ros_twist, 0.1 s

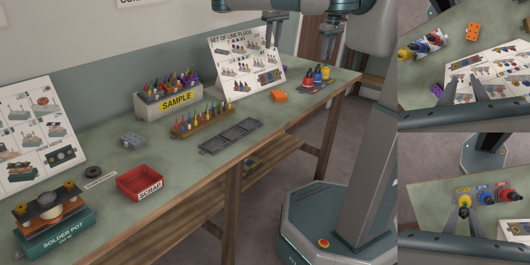R 426 -165 125, 1 0 -100, 0 100 0, 28. L 519 118 197, 0 0 -100, 0 100 0, 41. Base. Camera -701 1177 651, 75 -41 -52, -47 -88 0

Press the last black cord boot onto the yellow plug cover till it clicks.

right_twist: {linear: {x: -0.007, y: -0.001, z: -0.018}, angular: {x: 0.00, y: 0.00, z: 0.00}}
right_gripper: {position: 0.020}
left_twist: {linear: {x: 0.000, y: 0.000, z: 0.000}, angular: {x: 0.00, y: 0.00, z: 0.00}}
left_gripper: {position: 0.041}
cmd_vel: {linear: {x: 0.000, y: 0.000}, angular: {z: 0.00}}
